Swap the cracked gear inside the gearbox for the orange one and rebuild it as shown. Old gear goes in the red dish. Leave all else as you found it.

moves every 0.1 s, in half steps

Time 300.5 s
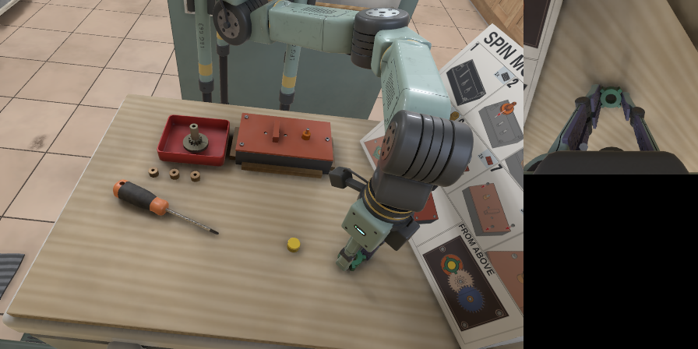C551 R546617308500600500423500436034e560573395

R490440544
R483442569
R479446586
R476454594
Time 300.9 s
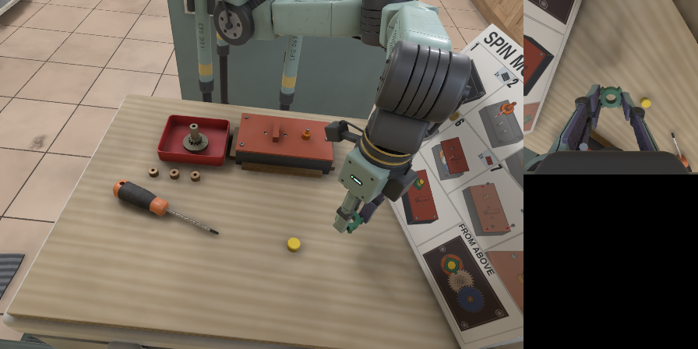C551 R543605320501600499423500436034e566567405

R475464598
R475472600
R475478600e526482575
R475482600
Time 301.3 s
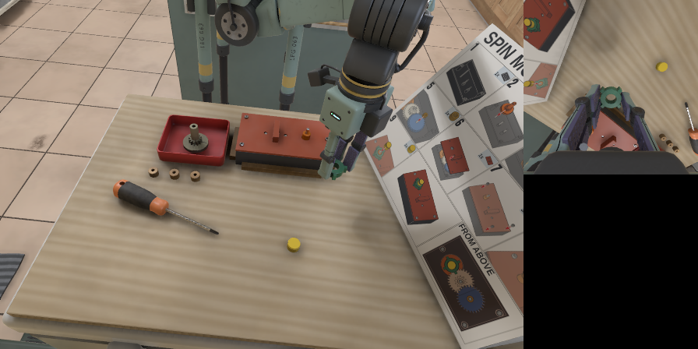C551 R537599341501600499423500436034e573562421

R475488598
R474492594
R479502582
R484512565
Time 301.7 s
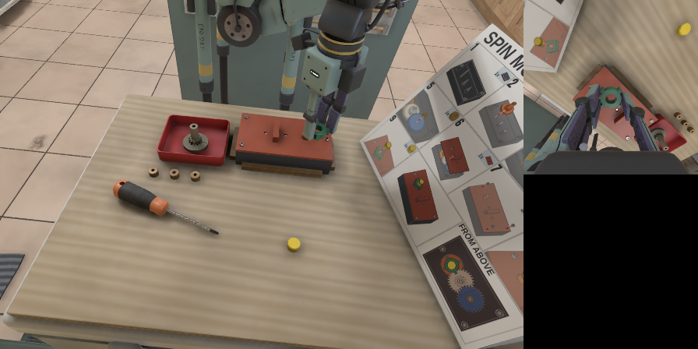C551 R532597361501600499423500436034e577561436

R489518542
R493518523
R497512508
hold
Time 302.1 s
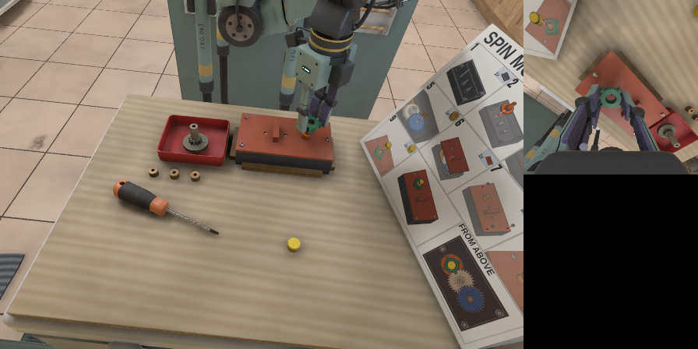C551 R531601367500600500423500436034e578563440

hold
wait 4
R500502500
R498506502
R498510502
